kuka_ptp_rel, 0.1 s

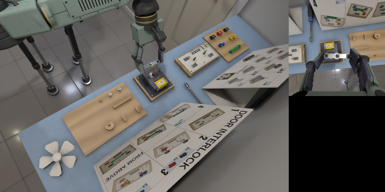R joints 12 111 -75 95 -90 95 81, 697 338 155, 38 10 -92, 9 -99 -7, 74. Torso joints 591. Camera 979 96 642, -32 31 -90, 42 89 16

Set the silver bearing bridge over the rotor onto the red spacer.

PTP_REL {A1 -1.61, A2 -0.17, A3 -1.16, A4 -0.63, A5 -0.69, A6 -0.38, A7 -1.65}
GRIP(64.7)
